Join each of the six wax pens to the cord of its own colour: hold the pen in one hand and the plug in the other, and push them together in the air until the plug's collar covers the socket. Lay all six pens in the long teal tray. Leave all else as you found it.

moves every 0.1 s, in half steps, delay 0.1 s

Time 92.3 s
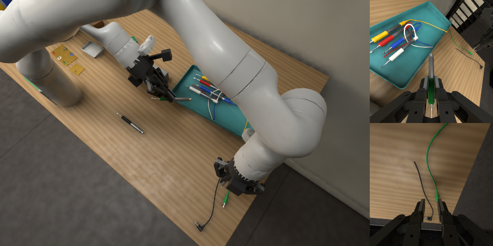C566 R525648264487598483585502448026e475543321 L482641333561571464498456410011e380557412

R505506485
hold
hold
hold
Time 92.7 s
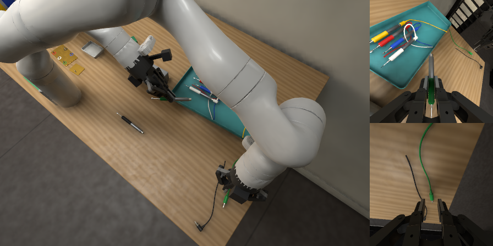C566 R527649261489598482587500450026e475544319 L482641333561571464498456410011e380557412

hold
R493522485500492500500
R486544474500484500500
R485554477500488500500
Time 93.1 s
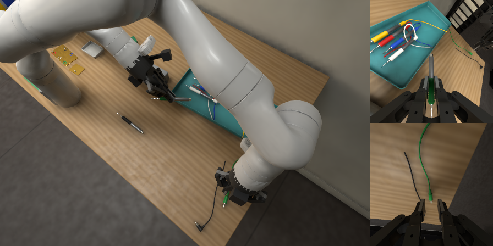C566 R526652259490598482589500454026e475544318 L482641333561571464498456410011e380557412

R499540494500494498500
R502522500
hold
hold
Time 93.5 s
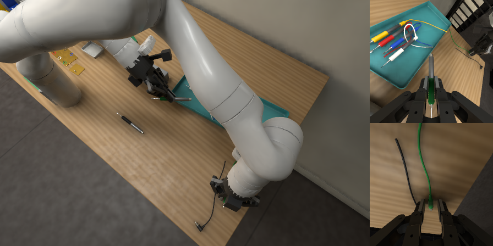C566 R525660257491598481590500457026e476547316 L482641333561571464498456410011e380557412

hold
hold
hold
R500500500500500500474
hold
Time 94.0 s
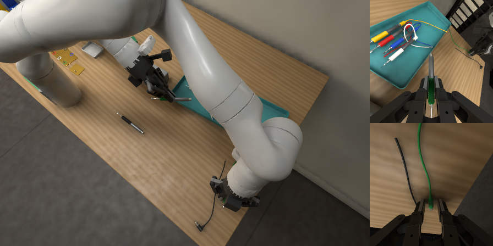C566 R525659257491598481590500457026e476547316 L482641333561571464498456410011e380557412

hold
hold
hold
hold
R501484504
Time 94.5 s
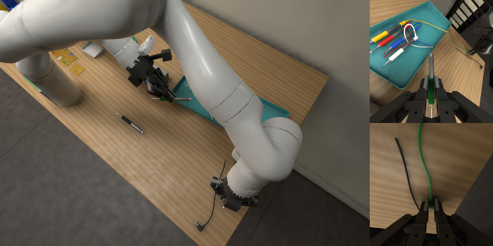C566 R525659257491598481590500457010e476547316 L482641333561571464498456410011e380557412

R500454508500504500500
R498436529500514500500
R491448563500528500500
R486472585500534502500
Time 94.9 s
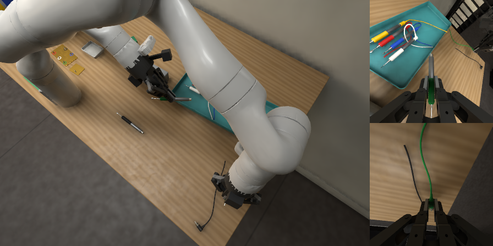C566 R524649262491598482587499450010e474540322 L482641333561571464498456410011e380557412

R486482583500536502500
R486488577500538502500
R488492576500538502500
R490494574500536502500
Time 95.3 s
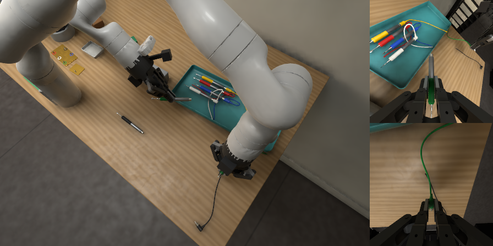C566 R521646278486598485572499430010e473536332 L482641333561571464498456410011e380557412

R489492570502536500500
R487494572502538500500
R490494574500538502500
R488492574500538502500
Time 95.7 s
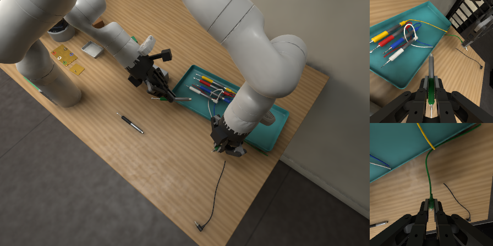C566 R519644294483598490549499413010e473533342 L482641333561571464498456410011e380557412

R488492574500538500500
R488492576500536500500
R486492583502536502500
R481492582502534500500
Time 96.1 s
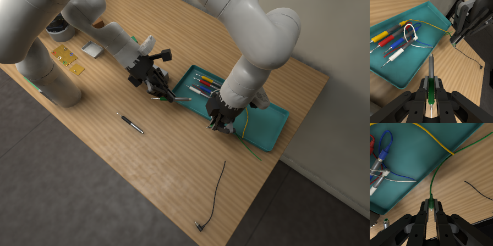C566 R516643311480598495521499402010e471531352 L482641333561571464498456410011e380557412

R477492579500528500500
R472494566500520502500
R468496542500510502500
R471500519
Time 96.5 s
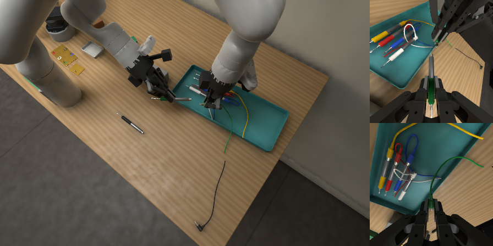C566 R511641328480598500500499400010e466526362 L482641333561571464498456410011e380557412

R487500507502500500500
R498498502
hold
hold
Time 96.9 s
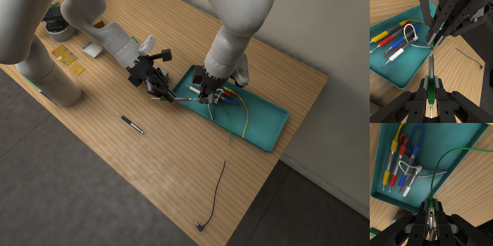C566 R507641331480598501498500400010e464524364 L482641333561571464498456410011e380557412

hold
R498500500
R494500501
R492500500
R490500500
R488500501
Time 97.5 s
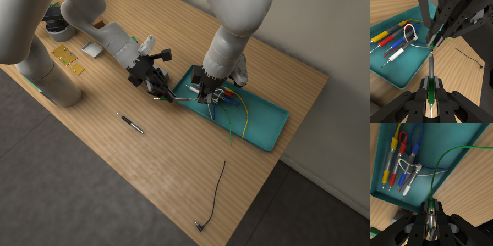C566 R506641331480598501498500400010e463524364 L482641333561571464498456410011e380557412

R488498501
R485500499
R486500501
R490500500
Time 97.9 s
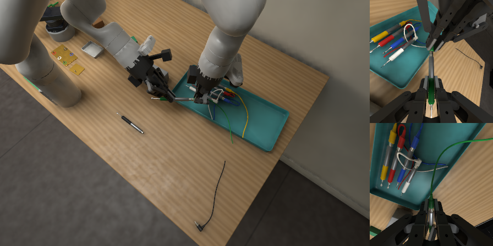C566 R503641331480598501498500400010e462522365 L482641333561571464498456410011e380557412

hold
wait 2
R494502501500500502500 L509496504500498498500
R488502501499500504500 L518496508
R484504500 L525494513500498498500
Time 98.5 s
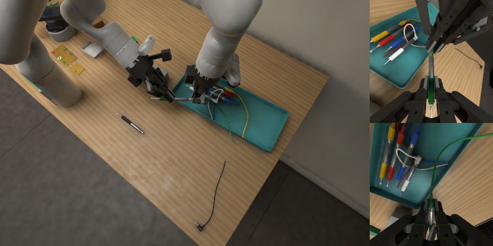C566 R502641331480598501498500400010e461521365 L482641333561571464498456410011e380557412

R480506500501502506500 L533492517499496496500
R478508501 L537492518
Re503502493 L539492518501494496500
R478508501500500508500
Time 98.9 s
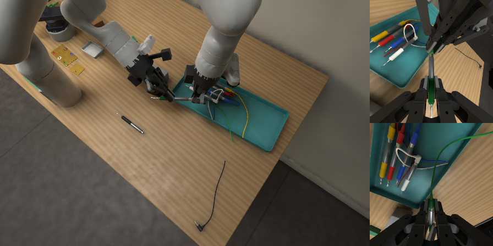C566 R502641331480598501498500400010e461521365 L482641333560571464498456410011e380556412

R477508499 L536494517
R483506498501500506500 L527496512499496496500
R491504498500500502500 L518500506499498496500
R496504499 L511502502500498498500
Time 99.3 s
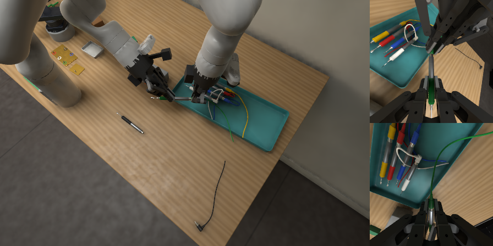C566 R502641331479598501498500400010e461521364 L482641333560571464499456410011e380556412

R498502498500500500500 L504502499
R500502498 L502502500500500500500
hold
R500500500
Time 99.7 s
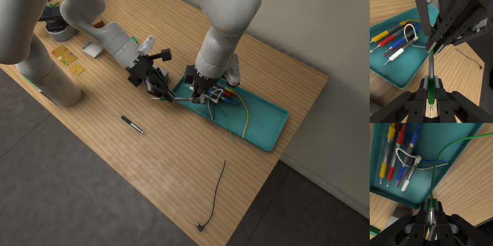C566 R502641331480598501498500400010e461521364 L482641333561571464499456410011e380557412

hold
R498500500500500500516
hold
hold
hold
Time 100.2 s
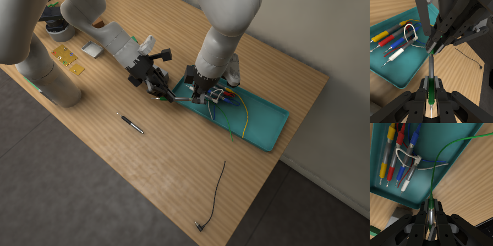C566 R502641331480598501498500400010e461521364 L482641333561571464499456410011e380557412

R502498500
hold
hold
hold
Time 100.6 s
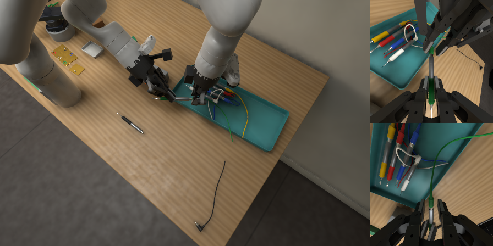C566 R502641331480598501498500400026e461521364 L483641333561571464499456410011e380557412

R502496498
R509478486
R514462470500502500500 L502500502502502500500
R494474446500512500500 L523506509510512498500
R466500432500520502500 L547510520520524498500
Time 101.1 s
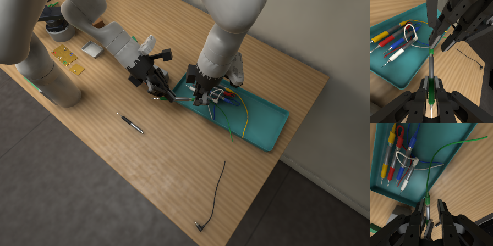C566 R504636328480598501497500400026e460520362 L483642333561571464498457410011e380557412

R435518447500528502500 L559514528526534498500
R413522478500534500500 L557512526530540495500e605482538
R405526494500536498500 L554514523531542493500e601490541
R403526497500536500500 L555518525530540489500e590506537
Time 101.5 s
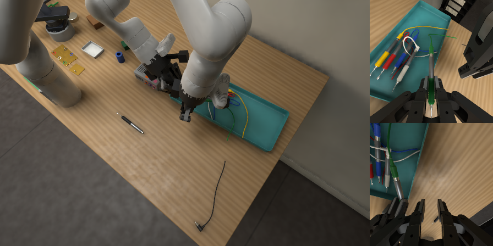C566 R491639317480598505477500403026e458517357 L494645338555576465475475406011e398555417

R403524497500538500500 L552534523526536488500
R403524495498536500500 L541550520522532489500
R411522487498530500500 L523552511513518493500
R420520483500524502500 L509540502
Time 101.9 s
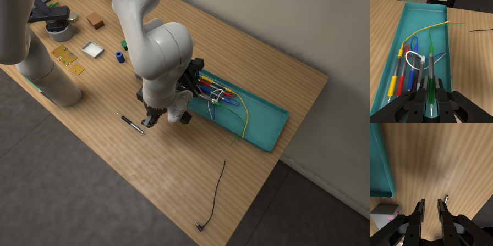C566 R469645316483598510450500413026e452511355 L505652343551579467448498415011e414559423

R438512481500516502500 L500520498
R458508487500510500500 L498508500500500500500
R480504492 L498504502
R493502497
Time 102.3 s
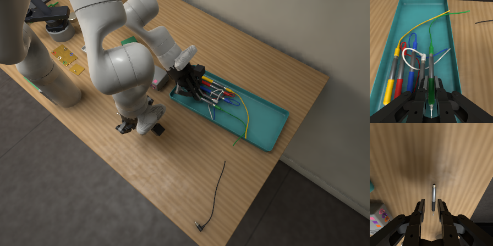C566 R455648313484598513439500421026e450509350 L506657343552579467446500416011e415562422

hold
hold
L500504502500500500510
L500504500500500500506
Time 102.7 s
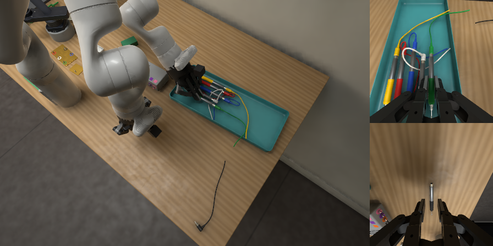C566 R454648312484598513438500421026e450509349 L506657343552579467446500416011e415562422

R500500500
hold
R500504500 L501500504
R500526500 L497484505
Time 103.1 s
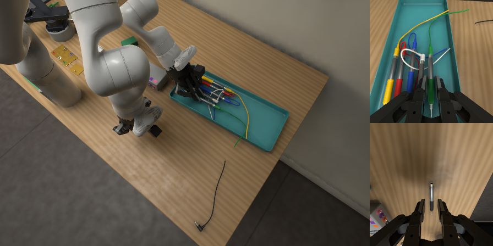C566 R454648312484598512439500421026e450509350 L506657343552579466446500416017e415562422

R498548500 L495462505
R498552502 L492438502
R500540500500498500500e524520478 L490432502
R500522500 L493462504
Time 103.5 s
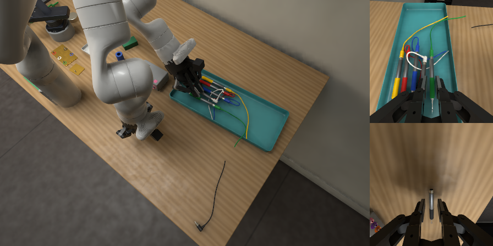C566 R454657313483598513439500421026e456514347 L505649344552578466446500416017e414556424

hold
hold
R500498500
hold
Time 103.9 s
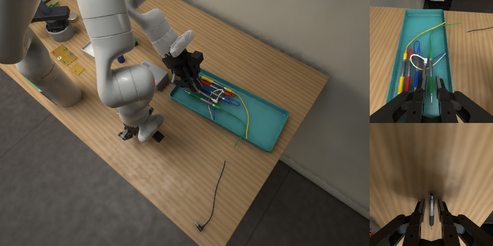C566 R454659313483598512439500421026e458516345 L504645344552579467446500416017e413553425

hold
R500500500500500500474 L500500500500500500517
hold
hold
hold
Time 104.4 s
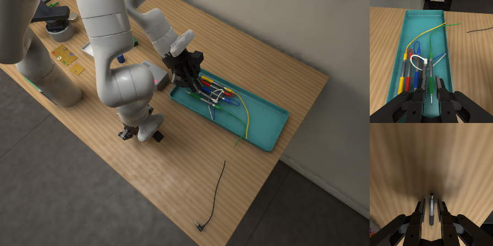C566 R454659313483598512439500421018e458516345 L504645344552579467446500416021e413553425

hold
hold
R504482499
R508452500
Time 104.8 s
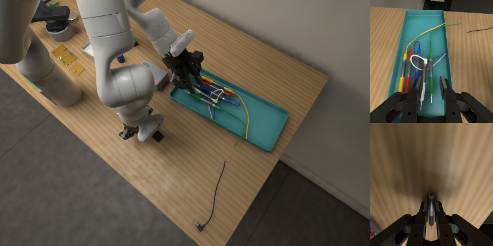C566 R454659313483598512439500421011e458516345 L504645344552579467446500416034e413553425

R534442505500494500500
R570456513500488502500
R598474517500482502500
R606492517500480502500 L500500500
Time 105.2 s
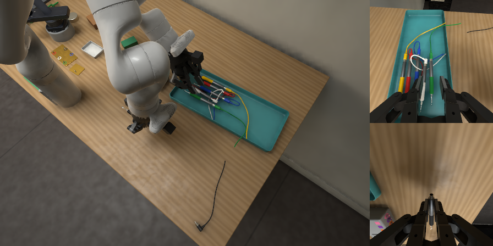C566 R466648314483598511444500417011e453512351 L504645344552579467446500416034e413553425

R608500517500478500500 L502494498495496505500
R611502519502476500500 L506488490484490512500
R610500517502476500500 L510482488475484518500
R608500517500476500500 L507484486468478523500
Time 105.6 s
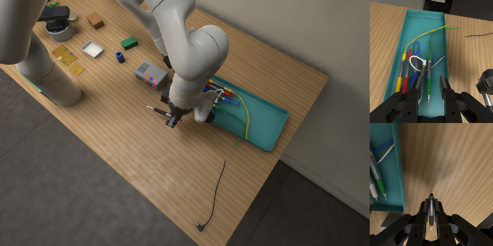C566 R490647318481598508459500409011e461520356 L505643343549579463451490413034e415552426

R608500517500476498500 L509484484464478524500
R609500519502478498500 L511486483462478521500
R594492528502482500500 L511492485461478519500
R571480544500488500500 L509502484463480516500
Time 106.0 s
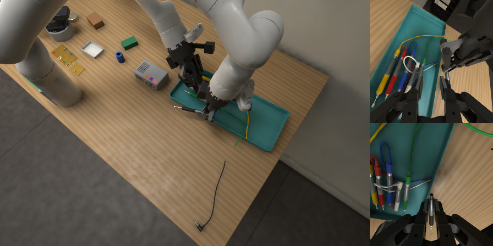C566 R513647322479598505476500403011e470531357 L507640339544575450471459414034e421550432

R540474551500492498500 L512508487468484513500
R510476543 L508512490477490509500
R493482526 L507510494487494505500
hold
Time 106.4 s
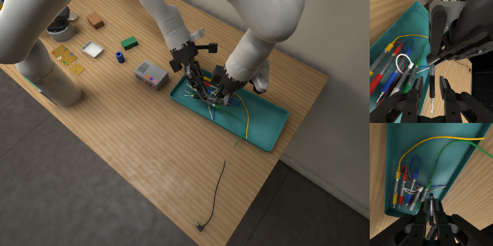C566 R520642332480598504481500402011e472534361 L509641337543567440485440422034e428550437

L500500498498500498500
hold
hold
R500500500
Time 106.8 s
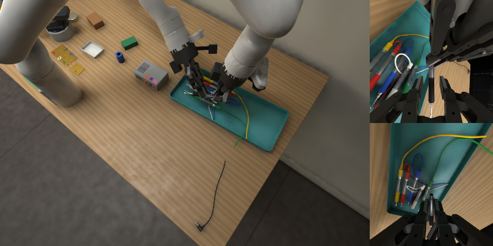C566 R520641333480598504481500402011e471533362 L509642336544566439485439423034e429550437

L500500500500500500466
hold
hold
hold
hold
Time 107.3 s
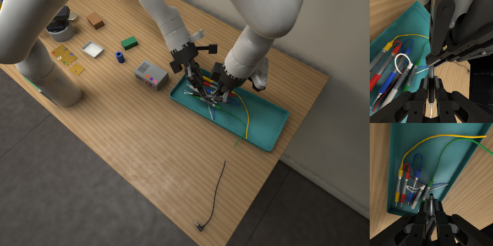C566 R520641333480598504481500402011e471533362 L509642336544566439485438423011e429550437

hold
hold
hold
R500500500500500500515
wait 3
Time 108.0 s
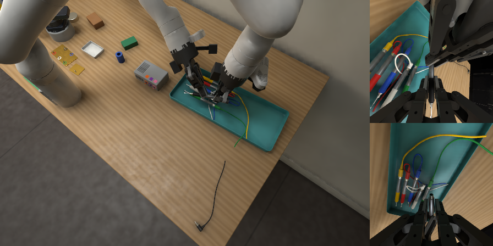C566 R520641333480598504481500402023e471533362 L509642336544566439485439423011e429550437

R504488489
R510466471500502500500
R505462441500506498500
R493484411499512496500
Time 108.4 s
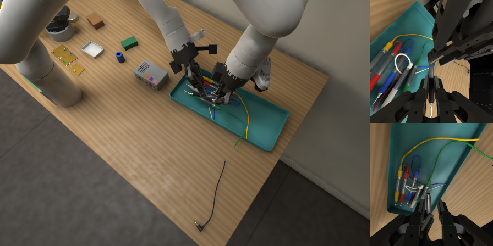C566 R521638330480598504480500402026e471532360 L509642336544566439485439423011e429550437

R480508392499520496500
R479514388499524494500
R480518390498524492500 L487500497500498500500
R477520388498526490500 L464500494500492502500
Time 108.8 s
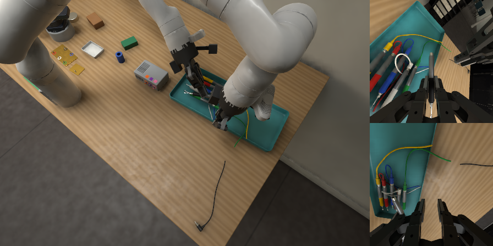C566 R518637308484599505467500405026e471532348 L509642336544566439485438423011e429550437

R478520390496528491500 L438502489500486500500
R481516396494528493500 L430502491502478500500
R482518400494526493500 L431502493502474500500
R479520394494526493500 L433496492502476498500
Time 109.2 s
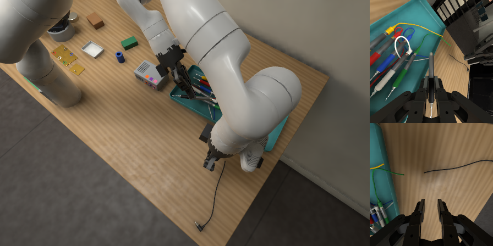C566 R513641284491599505448500414026e472533334 L497642335549567443493438422011e414546429

R478518390494528493500 L437494491502480498500
R479518388494526493500 L451496492500484498500
R480520392494524493500 L469500497500490498500
R480518400497520495500 L488502501502496500500
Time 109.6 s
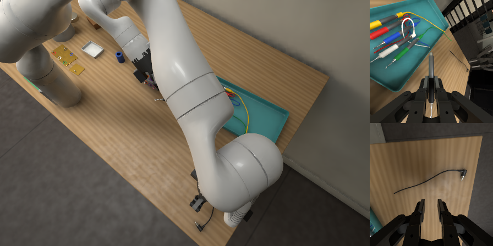C566 R509645259496600503432499427026e472538319 L484641333557566451504438422011e389547418

R483516414497514497500 L498500498
R487512433497510497500
R495508458497506497500
hold
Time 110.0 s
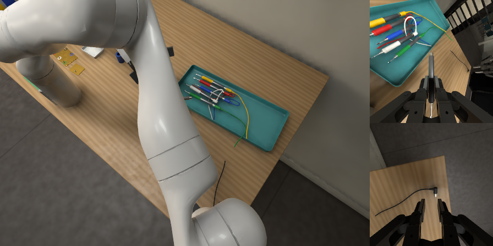C566 R505649240499600501424500436026e470545305 L482642333558566452506439421011e386548416

R501500496
hold
hold
L498500500
hold
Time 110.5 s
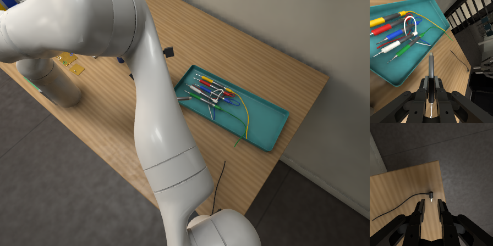C566 R505650237500600500423500436026e470546304 L482642333558566452506438421011e386548416

R500498502
R500498502
hold
hold
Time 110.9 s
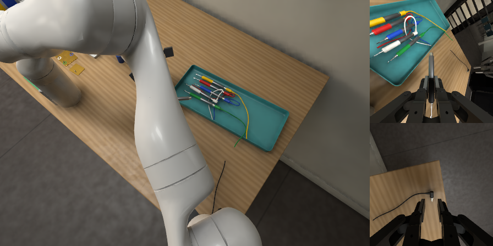C566 R505649238500600500423500436026e470545304 L482642333558566452506438421011e386548416

R492522510500496500500
R485544518500494500500
R489552517
R497540507500498500500
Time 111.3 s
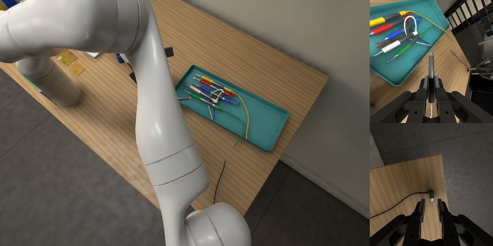C566 R503656240500600500425500434026e471546306 L482642333558566452506438421011e386548416

R500522502
hold
R500498498
hold
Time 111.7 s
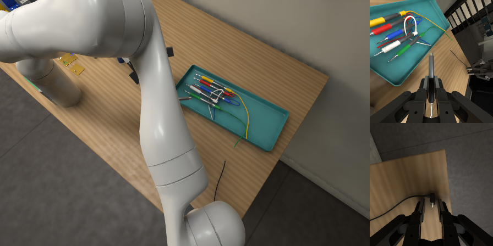C566 R503660241500600500425500434026e472548305 L482642333558566452506438421011e386548416

hold
hold
hold
R500500498
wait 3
R500500500500500500474
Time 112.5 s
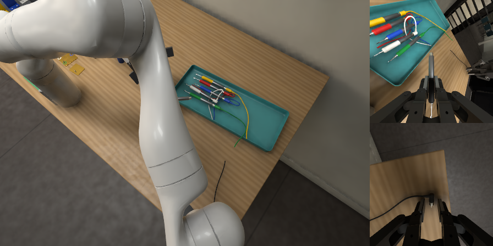C566 R502660240500600500425500434026e472548305 L482642333558566452506438421011e386548416

hold
hold
hold
R500494502
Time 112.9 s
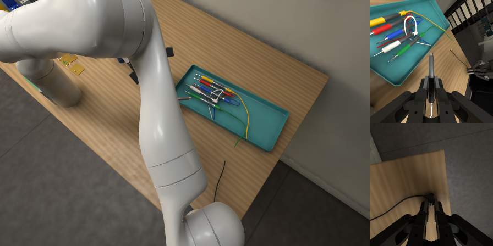C566 R502660240500600500425500434010e472548305 L482642333558566452506438421011e386548416

R502466508500496500500
R502438520500492500500
R506438556498486500500
R504464593500478502500
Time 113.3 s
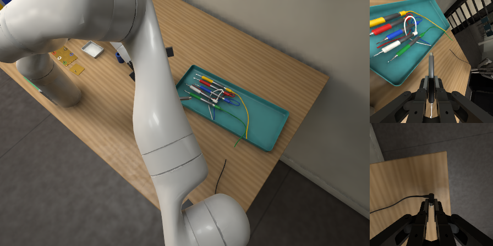C566 R503650244501600500428500431010e470543308 L482642333558566452506438421011e386548416

R511482614500470502500
R509486615500466502500 L500500500
R510490619500464502500
R507492617500464500500
